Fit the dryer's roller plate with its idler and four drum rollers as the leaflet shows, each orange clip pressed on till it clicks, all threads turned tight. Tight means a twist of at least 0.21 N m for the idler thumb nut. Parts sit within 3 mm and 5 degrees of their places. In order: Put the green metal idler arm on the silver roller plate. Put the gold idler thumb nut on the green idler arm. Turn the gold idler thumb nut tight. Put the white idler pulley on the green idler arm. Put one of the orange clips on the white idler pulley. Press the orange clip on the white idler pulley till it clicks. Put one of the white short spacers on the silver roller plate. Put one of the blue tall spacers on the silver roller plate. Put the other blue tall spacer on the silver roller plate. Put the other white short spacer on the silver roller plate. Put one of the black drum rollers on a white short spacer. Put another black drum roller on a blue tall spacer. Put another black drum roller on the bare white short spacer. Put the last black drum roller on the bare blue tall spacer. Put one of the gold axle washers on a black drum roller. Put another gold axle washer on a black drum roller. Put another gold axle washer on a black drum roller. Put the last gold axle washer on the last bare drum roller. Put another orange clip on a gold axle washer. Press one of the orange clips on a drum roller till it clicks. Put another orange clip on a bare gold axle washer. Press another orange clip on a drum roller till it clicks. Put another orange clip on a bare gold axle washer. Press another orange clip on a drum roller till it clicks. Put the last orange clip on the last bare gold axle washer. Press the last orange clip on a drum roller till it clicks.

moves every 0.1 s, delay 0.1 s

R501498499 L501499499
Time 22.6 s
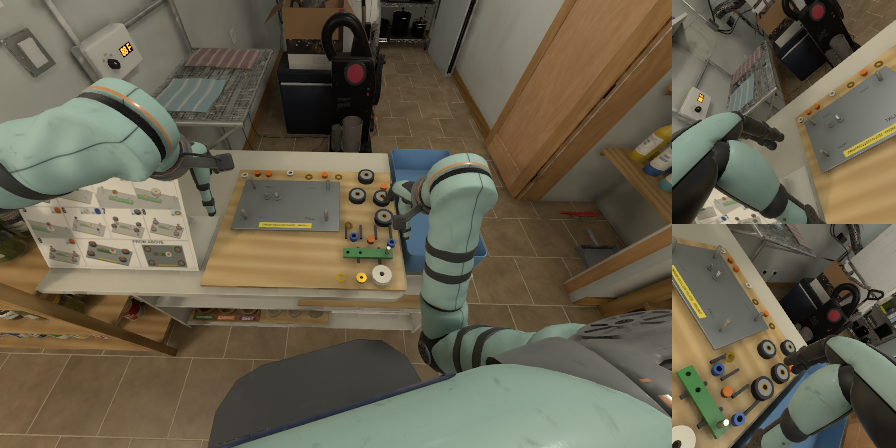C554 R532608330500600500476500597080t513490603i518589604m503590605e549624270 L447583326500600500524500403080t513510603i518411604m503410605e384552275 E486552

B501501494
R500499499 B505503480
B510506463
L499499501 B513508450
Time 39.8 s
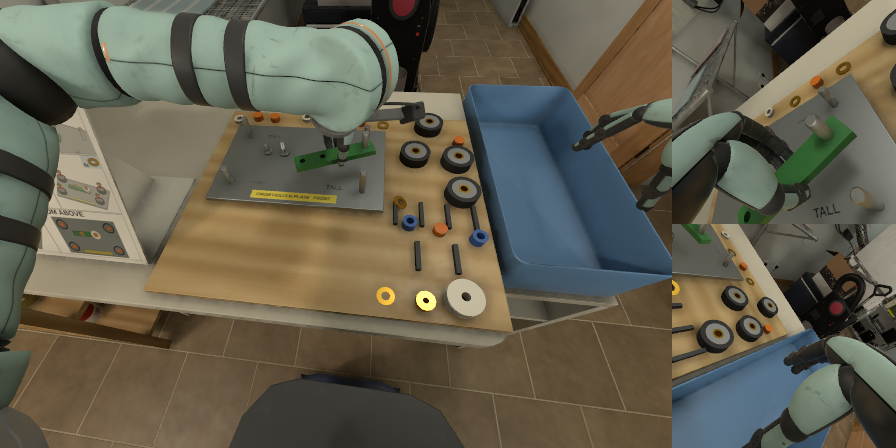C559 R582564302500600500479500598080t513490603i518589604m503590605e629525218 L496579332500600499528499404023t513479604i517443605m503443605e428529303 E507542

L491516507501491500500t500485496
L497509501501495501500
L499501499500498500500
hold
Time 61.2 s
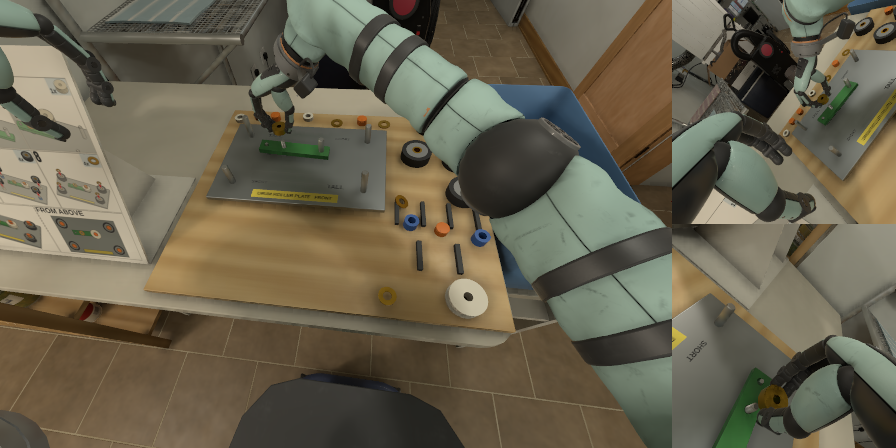C559 R470578348500600500405500530020t513520605i518553605m504553605e540548289 L435539306500600500470500405042t512488604i517434605m503433605e371519241 E507542

R501511496
R501509497
R501505498
R501503498
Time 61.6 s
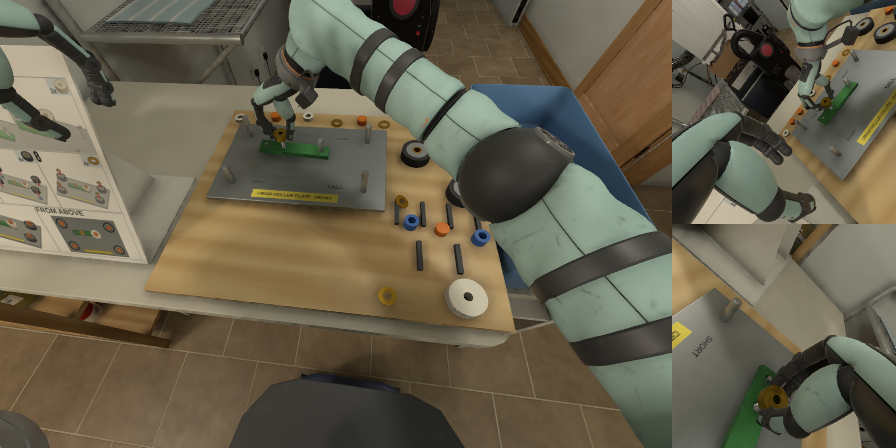C559 R470582348500600500405500530020t513520605i518553605m504553605e541550289 L435539306500600500470500405042t512488604i517434605m503433605e371519241 E507542

R501502498
hold
hold
hold
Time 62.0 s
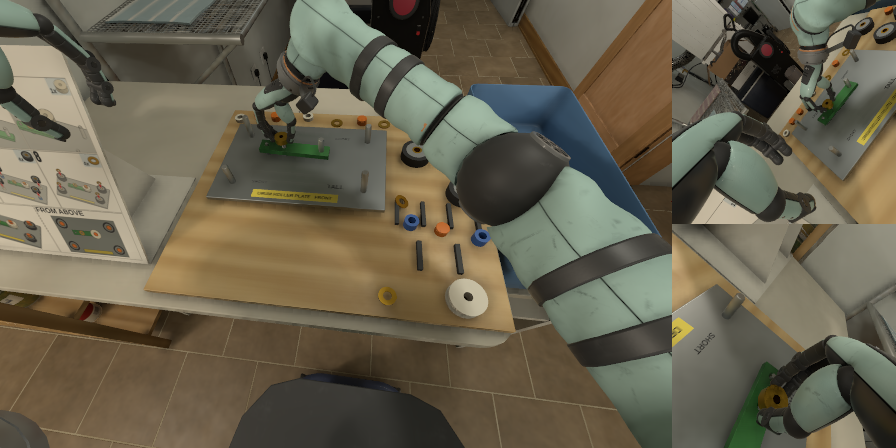C559 R470584348500600500405500530020t513520605i518553605m504553605e540551289 L435539306500600500470500405042t512488604i517434605m503433605e371519241 E507542

R502500498t502516495i499489497m500496498
R503502498t503517495
R503502498t503518495
R502501498500503500500t502516495i500487496m500495498
R502499499500520499500
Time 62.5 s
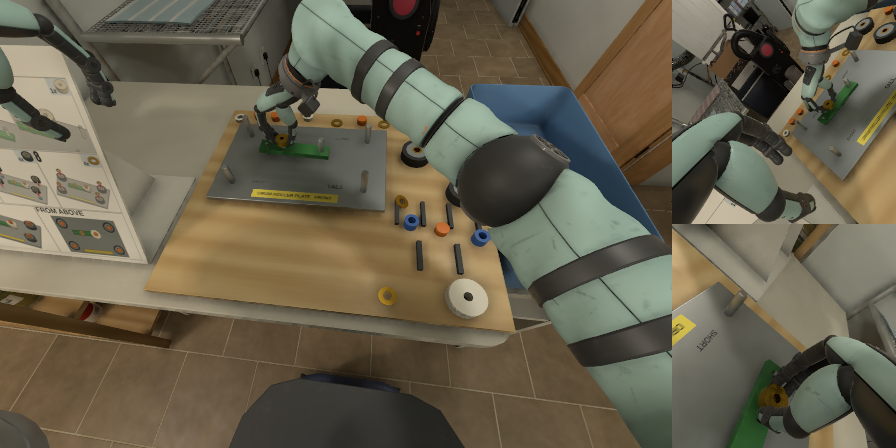C559 R471585348500600500405500530020t514522604i518554606m504554605e541552289 L435539306500600500470500405042t512488604i517434605m503433605e371519241 E507542

R502499498500537500500
R502499498500544500500
R502499498500546500500
R502499498500547500500
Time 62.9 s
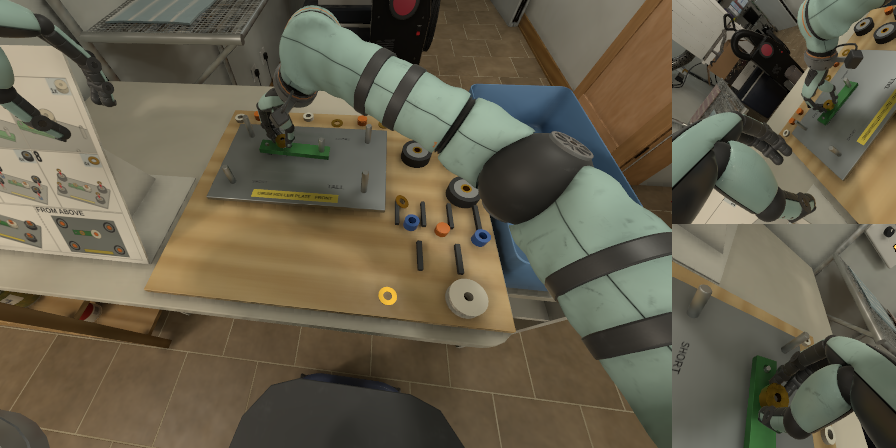C559 R471585348500600499428501570019t513522604i519554606m503555605e547552290 L435539306500600500470500405042t512488604i517434605m503433605e371519242 E507542

R502498498500546500500
R501499498500546500500
R501499497501544500500
R501498497501527499500
